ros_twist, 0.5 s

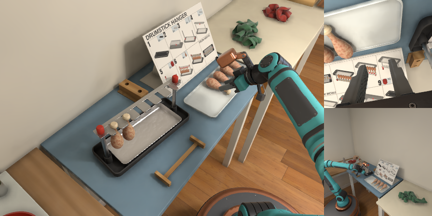R 441 -186 140, 68 9 -72, -13 99 0, 35. Camera 55 539 838, 49 -47 -73, -69 -72 0

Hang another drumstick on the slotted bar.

twist: {linear: {x: 0.010, y: -0.160, z: -0.116}, angular: {x: -0.01, y: 0.02, z: 0.02}}
gripper: {position: 0.035}
